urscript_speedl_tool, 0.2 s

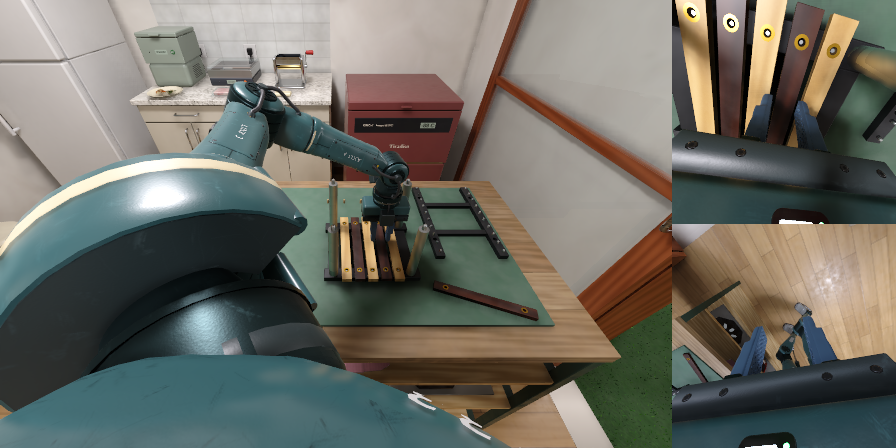R 513 247 -218, -1 100 0, -24 0 -97, 46. L 121 515 506, 0 100 0, 100 0 1, 29. Base. Head 57 43. Camera 569, 0 68 73, 100 0 0

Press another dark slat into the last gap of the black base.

speedl(in_tool([0.000, 0.000, 0.000, 0.00, 0.00, 0.00]), a=5) # right
rq_move(149) # right
speedl(in_tool([0.000, 0.000, 0.000, 0.00, 0.00, 0.00]), a=5) # left
rq_move(167) # left
set_base([0.000, 0.000, 0.00])
set_head([0.00, 0.00])
